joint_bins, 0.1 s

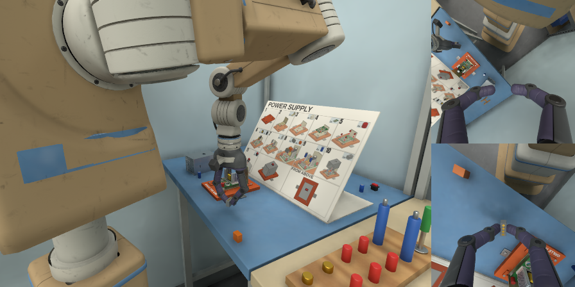R joints 99 14 -116 111 -65 -1 88, 323 -144 38, 0 0 -100, -13 99 0, 6, tips 0 -11 146, 0 11 146. L joints 149 17 -94 109 -84 56 123, 264 139 379, 0 0 -100, -51 86 0, 25, tips 0 21 130, 0 -20 130. Torso joints 539. Base. Camera -116 -484 350, 72 64 -27, 65 -76 -3

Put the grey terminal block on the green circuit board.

137 117 126 118 132 140 98 0 128 128 128 128 128 128 129 128 128 127 128 129 127 49 128 128 128 128 128 128 127 128 128 128
